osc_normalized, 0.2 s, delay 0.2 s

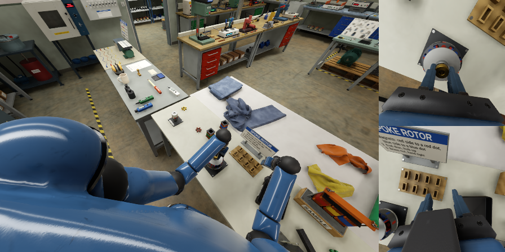R 535 -276 149, 40 -5 -91, -14 -99 0, 50. L 489 17 116, 0 0 -100, -23 -97 0, 31. Base. Camera 99 30 862, 57 25 -78, 40 -92 0

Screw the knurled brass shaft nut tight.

[0.000, 0.000, 0.000, 0.000, 0.000, 0.000, -0.07, 0.000, 0.000, 0.000, 0.000, 0.000, 0.000, 0.03, 0.000, 0.000, 0.000]
